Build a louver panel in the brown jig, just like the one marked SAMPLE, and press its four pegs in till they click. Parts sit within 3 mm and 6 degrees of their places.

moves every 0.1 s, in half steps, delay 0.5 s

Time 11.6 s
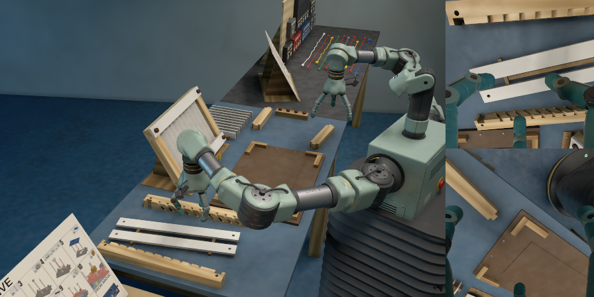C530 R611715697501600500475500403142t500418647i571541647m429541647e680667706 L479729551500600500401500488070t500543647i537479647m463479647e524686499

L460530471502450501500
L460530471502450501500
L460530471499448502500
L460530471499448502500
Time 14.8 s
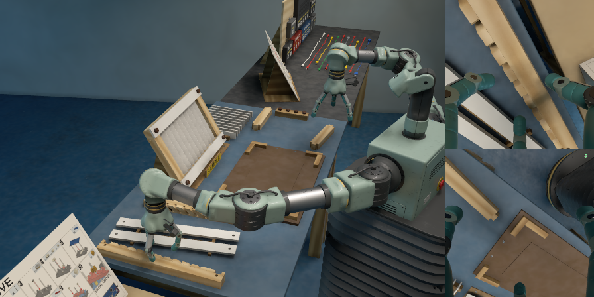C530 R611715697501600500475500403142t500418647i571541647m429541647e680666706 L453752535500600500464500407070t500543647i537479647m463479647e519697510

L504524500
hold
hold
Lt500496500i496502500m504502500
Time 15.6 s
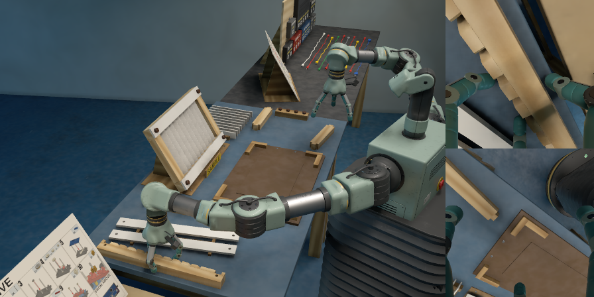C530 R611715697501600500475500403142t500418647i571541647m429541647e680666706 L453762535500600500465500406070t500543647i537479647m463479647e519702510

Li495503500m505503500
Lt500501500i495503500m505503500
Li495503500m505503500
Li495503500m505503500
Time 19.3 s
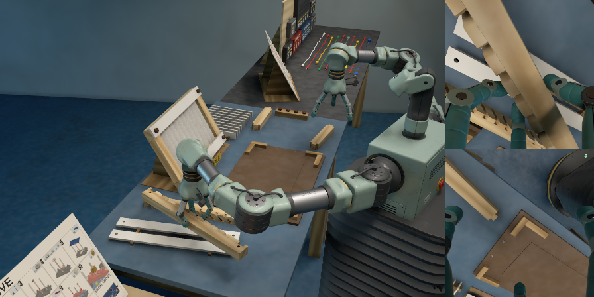C530 R611715697501600500475500403142t500418647i571541647m429541647e680666706 L483739563500600500431500428038t500541647i520489645m486490646e521693505

L577498633500546500500
L569504636500548500500
L561508639500548500500
L554512640500548500500
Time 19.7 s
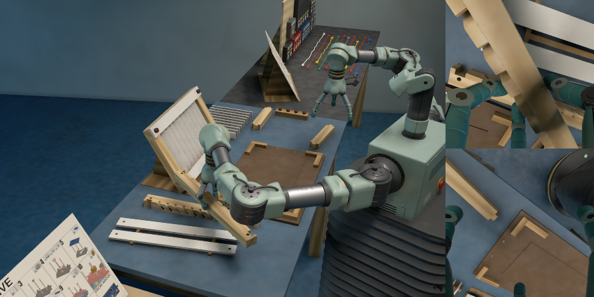C530 R611715697501600500475500403142t500418647i571541647m429541647e680666706 L499737581500600499415500447038t500541647i520489645m486490646e517692517

L546514643500546500500
L539518644500546500500
L532520644500546500500
L528522644500546500500
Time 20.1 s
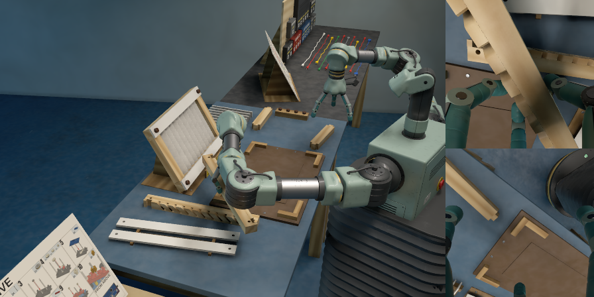C530 R611715697501600500475500403142t500418647i571541647m429541647e680666706 L509737599500600499406500467038t500541647i521489645m486490646e515691530

L525524645499546502500
L524524642501544503500
L523522635501542503500
L520518612502536501500
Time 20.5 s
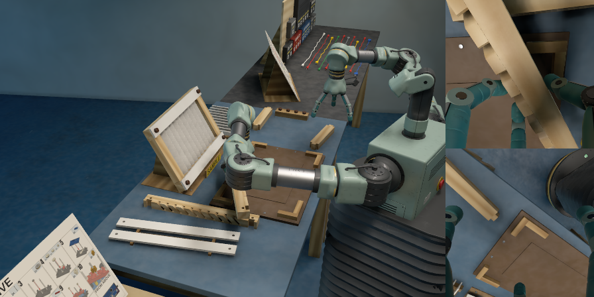C530 R611715697501600500475500403142t500418647i571541647m429541647e680666706 L518740624501600498400500495038t500541647i521489645m486490646e517691558

L516512586502530501500
L510506552
hold
L501498507
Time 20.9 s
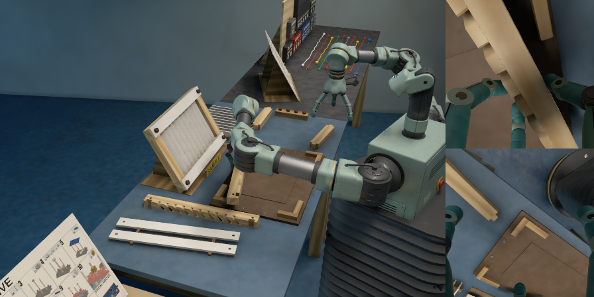C530 R611715697501600500475500403142t500418647i571541647m429541647e680666706 L522744644500600497401501517038t500541647i521489645m486490646e523691575

hold
hold
hold
hold
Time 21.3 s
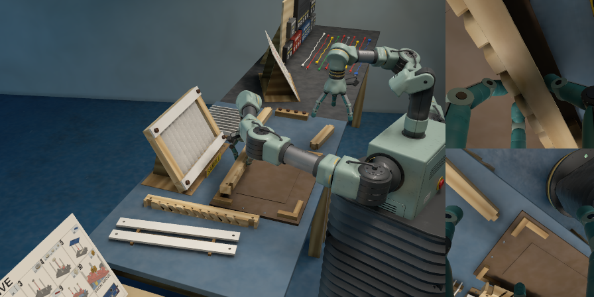C530 R611715698500600500475500403142t500418647i571541647m429541647e680666706 L525747661500600497406501535038t500541647i521489645m486490646e533691592

hold
L500496496
L499496493
hold
hold
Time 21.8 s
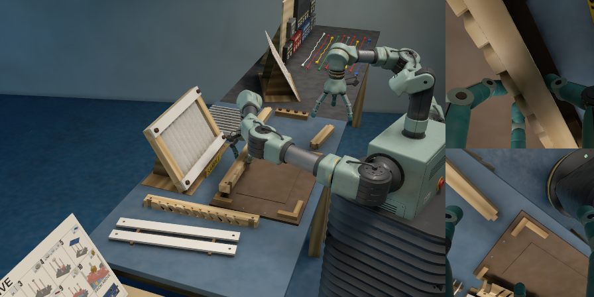C530 R611715697500600500475500403142t500418647i571541647m429541647e680666706 L525747662500600498406500535038t500541647i521489645m486490646e533691593

L500496496
hold
hold
L503504497499500502500
L506514496496500505500e510516513
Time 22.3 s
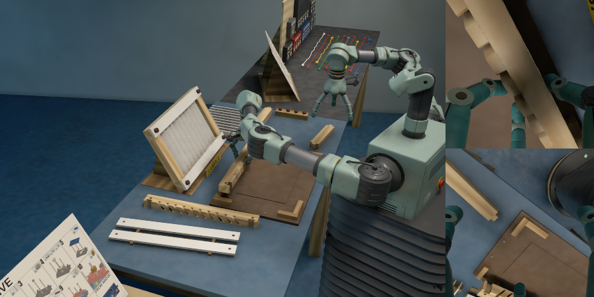C530 R611715697500600500475500403142t500418647i571541647m429541647e680666706 L525747661499600498406500535038t500541647i521489645m486490646e533691592

L507522494494500504500
L507524494494500504500
L507524494494498504500
L508524497493498506500
L507518499
L506510501
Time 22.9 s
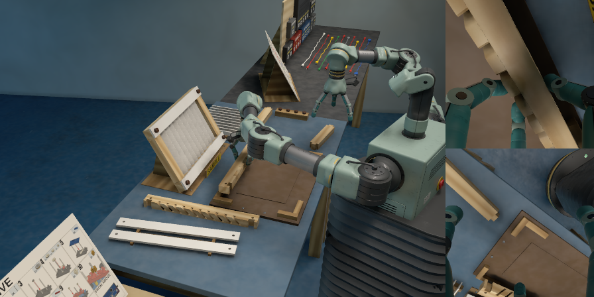C530 R611715697500600500475500403142t500418647i571541647m429541647e680666706 L525749661498600496406500535038t500541647i521489645m486490646e533692592

L504502502
L504500502
L502500501503500499500
L501502498
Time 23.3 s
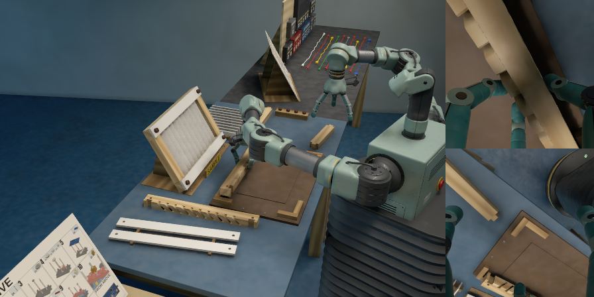C530 R611715697500600500475500403142t500418647i571541647m429541647e680667706 L526753661496600493406499535038t500541647i521489645m486490646e534694594

L501504498505500498500
L499504497
L497504497
L495504498
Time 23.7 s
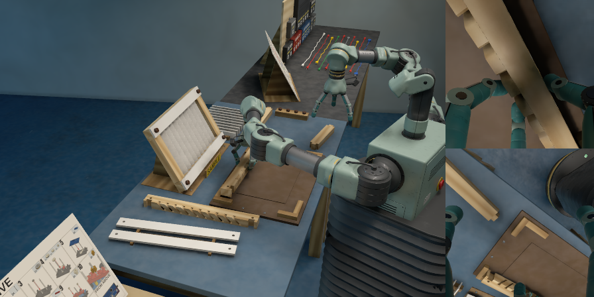C530 R611715697500600500475500403142t500418647i571541647m429541647e680667706 L526755662495600492406499535038t500541647i521489645m486490646e536695596

L495504498
L496506498502500501500
L499508497
L500508496
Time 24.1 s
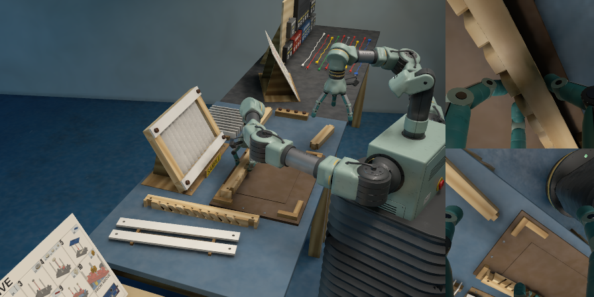C530 R611715697500600500475500403142t500418647i571541647m429541647e680667706 L526756662497600494406499534038t500541647i521489646m487490646e535697595

hold
hold
hold
hold
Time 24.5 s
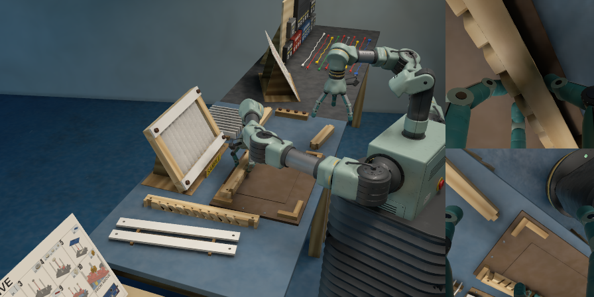C530 R611715697500600500475500403142t500418647i571541647m429541647e680667706 L525758662497600494406499534038t500541647i521489646m487490646e535698595

L500498496t500493499i500502500m502505499
Lt500498500i500501500m501502500
Lt500501500i501500500m499500500
Lt500502500i502499500m498499500
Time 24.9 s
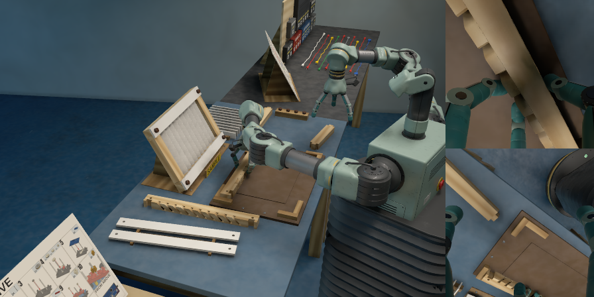C530 R611715697500600500475500403142t500418647i571541647m429541647e680667706 L525759662496600495406499534039t500541647i521489646m486489647e535698594

Lt500503500i504498500m497499500
Lt500504500i505498500m496498500
Lt500508499i515492500m481492499
Lt500504500i513492501m474489499
Lt500500499
Lt500495500m491496500
Lt500494499i501499500
Lt500495500m503501501
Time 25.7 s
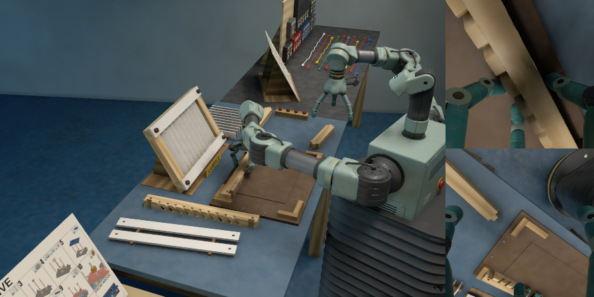C530 R611715697500600500475500403142t500418647i571541647m429541647e680667706 L525759662496600495406498534047t500545647i525487646m484487646e535698594

hold
hold
L501494498
L502476496
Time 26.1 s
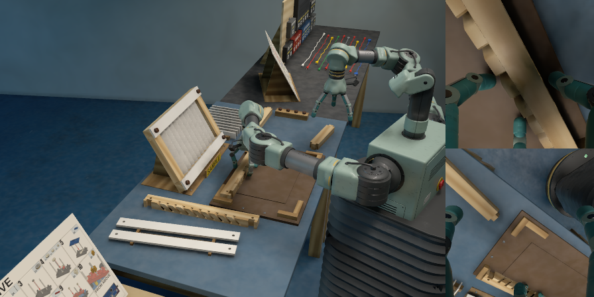C530 R611715697500600500475500403142t500418647i571541647m429541647e680667706 L525759662496600495406498534073t500547647i536480647m461478646e535698594

L502452496
L499434493500502500500
L495426487500506500500t500501500i501499500m499500500
L484444471501516498500
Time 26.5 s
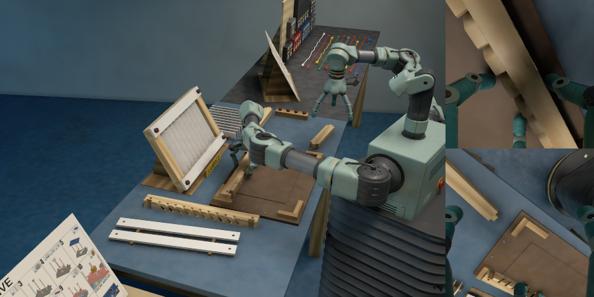C530 R611715697500600500475500403142t500418647i571541647m429541647e680667706 L525759662496600495406498534068t500542647i536479647m464479647e535698594

L474464456501528498500
L461486439501538498500
L455494430503544499500
L454500422503546499500
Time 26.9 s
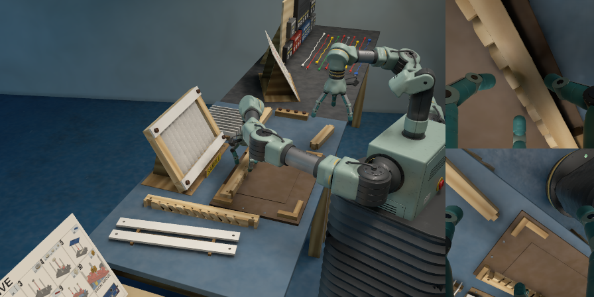C530 R611715697500600500475500403142t500418647i571541647m429541647e680667706 L525752662496600495406498535068t500542647i536479647m464479647e535695594

L454500421501548498500
L454500421501550498500
L452500422501550498500
L452502422502550496500e472508426
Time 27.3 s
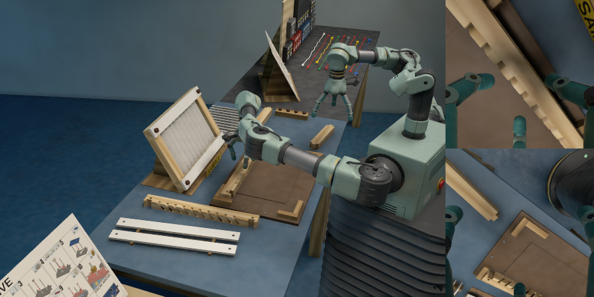C530 R611715697500600500475500403142t500418647i571541647m429541647e680667706 L521747655496600495413499549070t500543647i537479646m463479647e531690589

L450502421502550496500
L453502420502550496500
L453502420501548498500
L453502420501548498500
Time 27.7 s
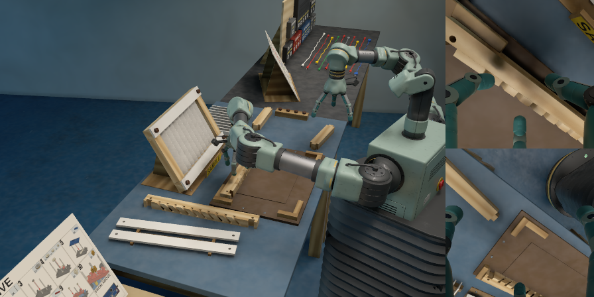C530 R611715697500600500475500403142t500418647i571541647m429541647e680667706 L513747644496600497428499570070t500543647i537479646m463479647e524689576

L452500422501550498500
L452500422501550498500
L452500422499550497500
L452500422499550497500
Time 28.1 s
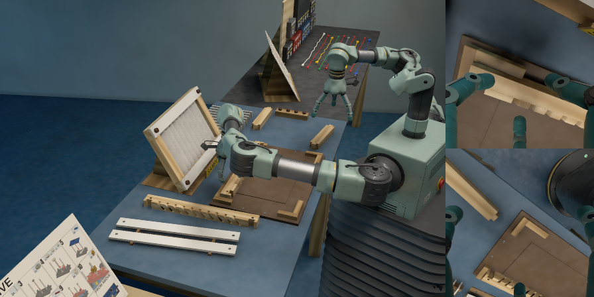C530 R611715697500600500475500403142t500418647i571541647m429541647e680666706 L504748630497600499453499588070t500543647i537479646m463479647e518689561

L452500422499550497500
L452502422501550498500
L453500424501548498500
L455500425500546500500
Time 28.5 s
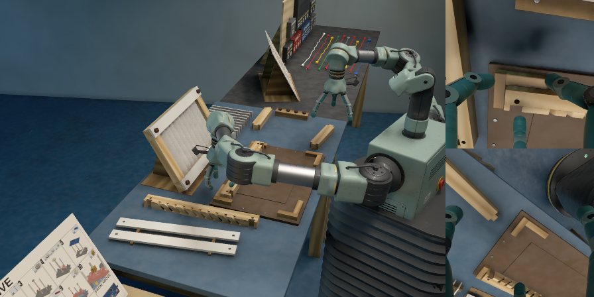C530 R611715697500600500475500403142t500418647i571541647m429541647e680666706 L497748620498600500475499597070t500543647i537479646m463479647e516689553

L457500428498544499500
L463500440498538499500
L473500453498530499500
L483498470500520500500
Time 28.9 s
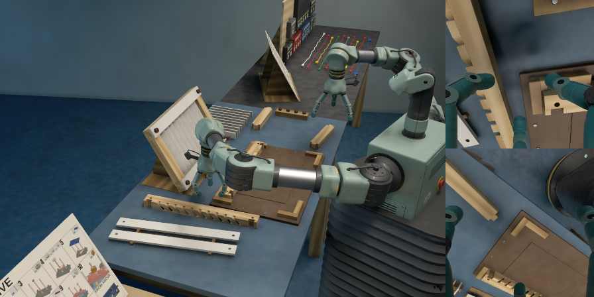C530 R611715697500600500475500403142t500418647i571541647m429541647e680666706 L487749607500600501505499600070t500543647i537479646m463479647e515687541

hold
hold
hold
hold
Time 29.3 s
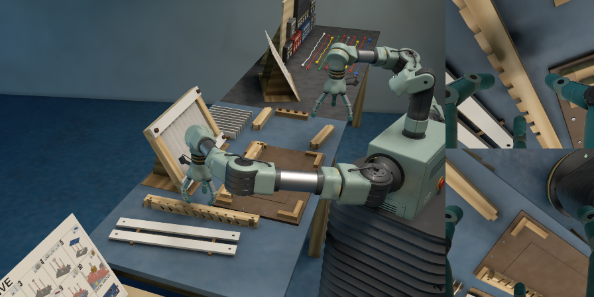C530 R611715697500600500475500403142t500418647i571541647m429541647e680666706 L481749597500600500527500596070t500543647i537479646m463479647e515687535

hold
hold
hold
L504498502
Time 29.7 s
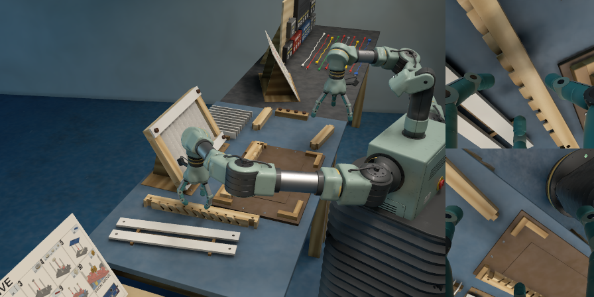C530 R611715697501600500475500403142t500418647i571541647m429541647e680666706 L480749595500600500531500595070t500543647i537479646m463479647e515687534

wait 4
L503508499
L503520497
L503532497
L503536497500498500500
L503538499
L503536499
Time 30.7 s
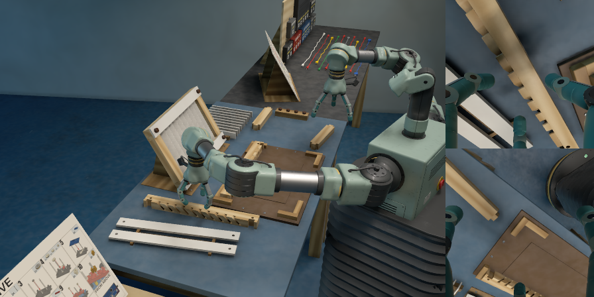C530 R611715697501600500475500403142t500418647i571541647m429541647e680666706 L480749596500600500531500595070t500543647i537479646m463479647e515687534

L504536500
L504534500
L503524497
hold
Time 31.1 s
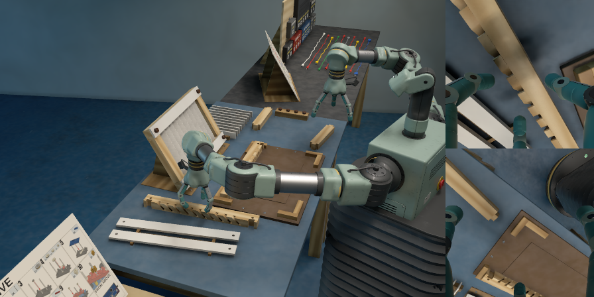C530 R611715697500600500475500403142t500418647i571541647m429541647e680666706 L480754595500600500531500595070t500543647i537479646m463479647e515689534

hold
L503498499502500501500t500496500i497502500m504502500
Lt500495500i496502500
Lt500495500i496502500m505503500
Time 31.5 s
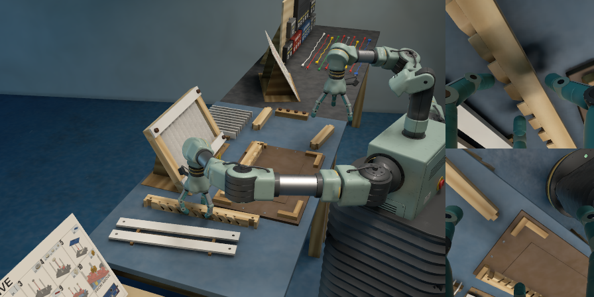C530 R611715697501600500475500403142t500418647i571541647m429541647e680666706 L480760596500600500530500595070t500543647i537479646m463479647e515692534

Lt500495500i496502500m505503500
Lt500495500i496503500m505503500
Lt500499500i496503500m505503500
Lt500501500i496503500m505503500
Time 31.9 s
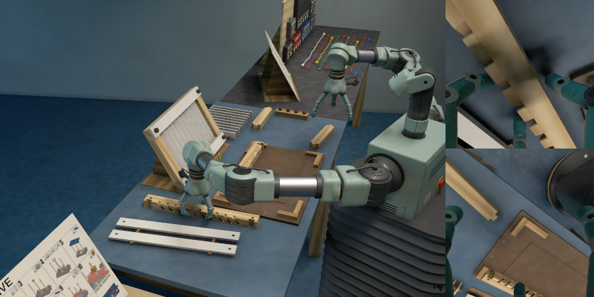C530 R611715697501600500475500403142t500418647i571541647m429541647e680666706 L480762595500600500530500595067t500541647i536479647m464479647e515694534

Li496502500m505503500
Li501500500m505503500
Li501499500m505504500
Lm505504500
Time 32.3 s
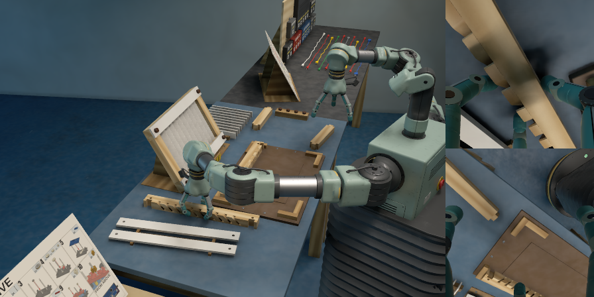C530 R611715697500600500475500403142t500418647i571541647m429541647e680666706 L480762596500600501531499595057t500537647i532481647m469482647e515694534

Lm506504499
Lm506505499
Lm506505499
Lm506505499
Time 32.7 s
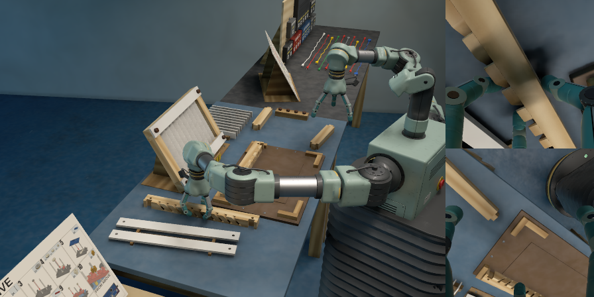C530 R611715697501600500475500403142t500418647i571541647m429541647e680666706 L480762595500600501530499595052t500538647i529483647m474484647e515694534

Lt500496499i496502499m504504498
Lt500492498i492505498m507506496
Lt500491498
L503494499t500491498i494504498m506507496
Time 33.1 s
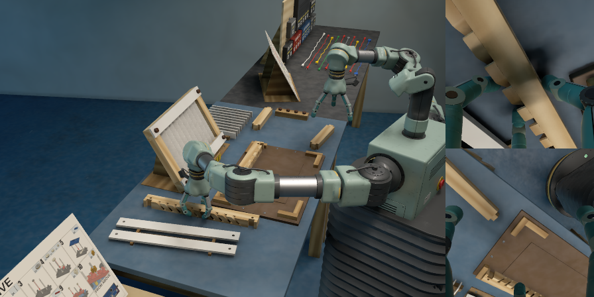C530 R611715697501600500475500403142t500418647i571541647m429541647e680666706 L480762595500600501531499595051t500539647i530482647m478486648e515694534

L503474499m506507497
L503450499
L503426499t500492498
L505416498
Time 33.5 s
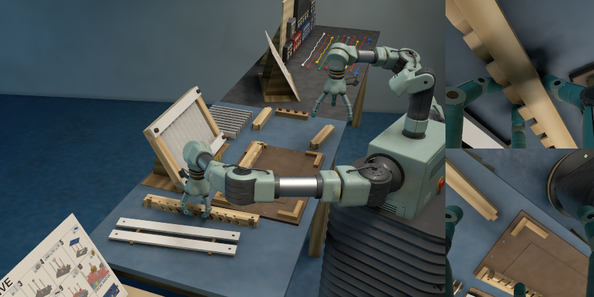C530 R611715697501600500475500403142t500418647i571541647m429541647e680666706 L480762595500600501531499595047t500539647i527484646m481486647e515694534

L517418492
L534428487
L568450475
L601472466
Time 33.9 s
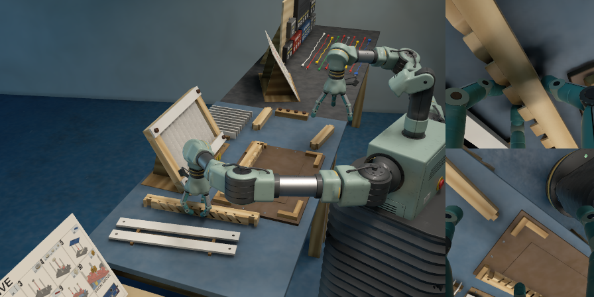C530 R611715697501600500475500403142t500418647i571541647m429541647e680666706 L480759595500600500530499595041t500538647i523485645m484487646e515692534

L625486461500502500500
L637492467500508500500
L636492488500520500500
L632492513498532499500
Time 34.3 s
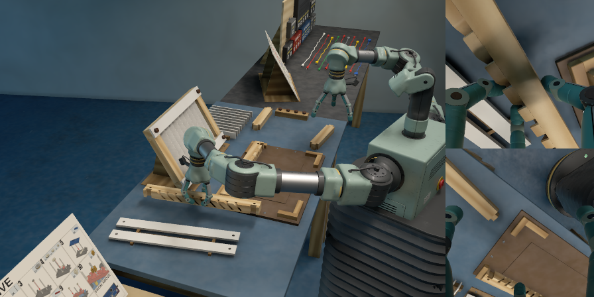C530 R611715697501600500475500403142t500418647i571541647m429541647e680666706 L482747595500600501530499595041t500538647i523485645m484487646e516686531

L618490535499542497500
L603490548499548497500
L589488555499552497500
L583490559501552498500
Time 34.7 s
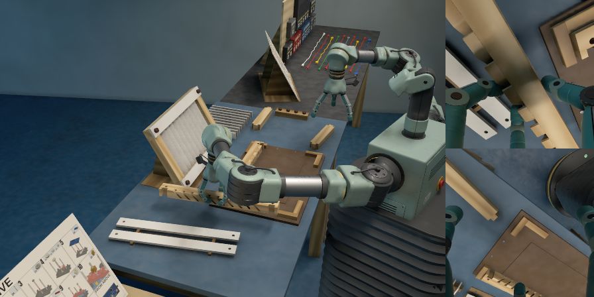C530 R611715697501600500475500403142t500418647i571541647m429541647e680666706 L499744589499600501532500595041t500538647i523485645m484487646e517684520

L581490560501552498500
L580492562501552498500
L577492563498552499500
L577494563498552499500
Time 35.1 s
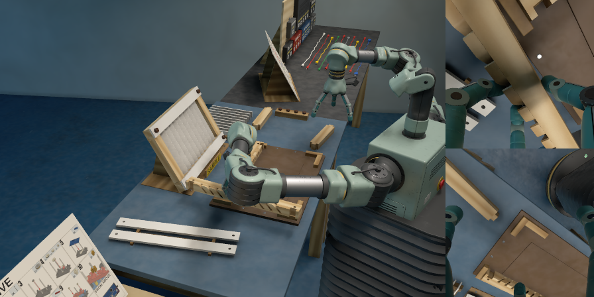C530 R611715697501600500475500403142t500418647i571541647m429541647e680666706 L518743592500600500550500587041t500538647i523485645m484487646e517684522

L574496564500552500500
L573498563501550498500
L570500564501550498500
L568502563500550500500
